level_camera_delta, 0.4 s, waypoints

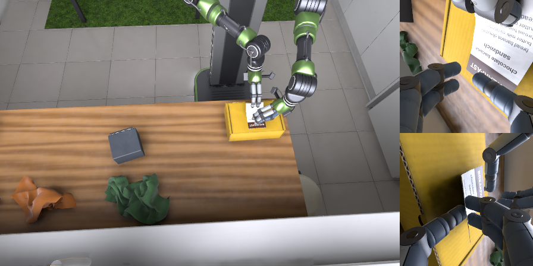R 244 929 547, 7 57 -82, 1 -82 -57, 0, tips 0 -7 145, 12 6 146, -12 7 146. L 250 921 463, -70 69 -21, 66 73 20, 14, tips 0 16 146, 12 -15 147, -12 -15 147. Base. Camera 1040, 1 92 40, 100 -1 0

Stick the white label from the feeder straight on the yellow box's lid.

R500500500500500500500t500504498i500494498m500494497 L495520499500500500501t500501500i500500500m500500500 B500500500
